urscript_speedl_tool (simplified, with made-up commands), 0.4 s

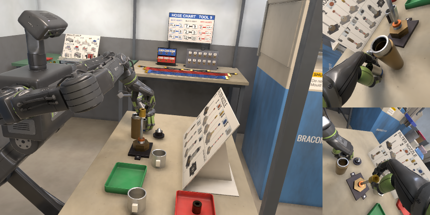R -57 383 992, 0 100 0, 91 0 43, 19, tips 15 31 124, 24 65 125, 6 65 125, -11 43 56, -22 42 51. L -51 548 1172, 0 100 -1, -81 0 58, 22, tips 14 -27 124, 23 -65 125, 6 -63 125, -10 -43 56, -22 -42 51. Base. Camera 572, 2 35 94, 100 -6 0

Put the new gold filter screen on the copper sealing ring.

right: speedl(in_tool([0.001, -0.001, 0.058, 0.00, 0.00, 0.00]), a=5)
right: rq_move(243)
right: set_thumb([0.000, 0.000, 0.000])
right: set_index([0.000, 0.000, 0.000])
right: set_middle([0.000, 0.000, 0.000])
right: set_ring([0.000, 0.000, 0.000])
right: set_little([0.000, 0.000, 0.000])
left: speedl(in_tool([0.000, 0.000, 0.000, 0.00, 0.00, 0.00]), a=5)
left: rq_move(237)
left: set_thumb([0.000, 0.000, 0.000])
left: set_index([0.000, 0.000, 0.000])
left: set_middle([0.000, 0.000, 0.000])
left: set_ring([0.000, 0.000, 0.000])
left: set_little([0.000, 0.000, 0.000])
set_base([0.000, 0.000, 0.000])
